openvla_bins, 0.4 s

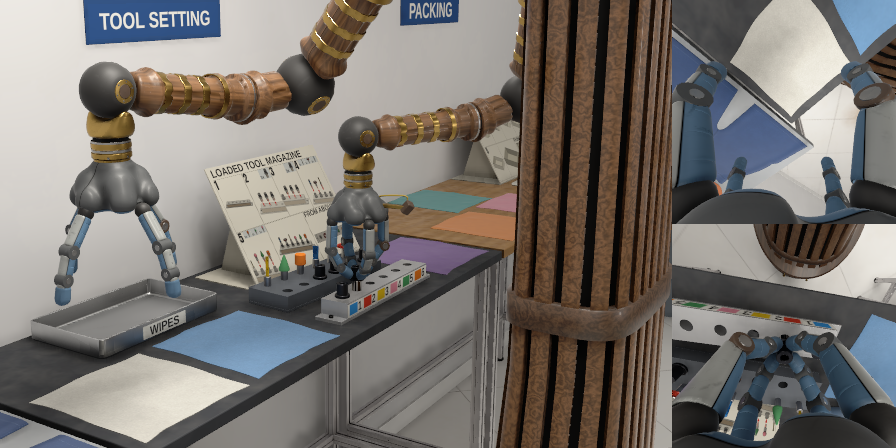R 46 96 1951, 0 97 24, -93 9 -36, 17, tips 0 -16 178, 17 0 178, 0 20 178, -19 0 178. L -332 78 1419, 1 97 24, 55 -20 81, 195, tips 0 110 179, 110 0 179, 0 -110 179, -110 0 179. Base. Camera 648, 0 -97 -24

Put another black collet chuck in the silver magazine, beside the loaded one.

128 135 130 128 128 128 3 128 128 128 128 128 128 128 128 128 128 128 128 128 128 128 128 128 128 255 128 128 128 128 128 128 128 128 128 128 128 128 128 128 128
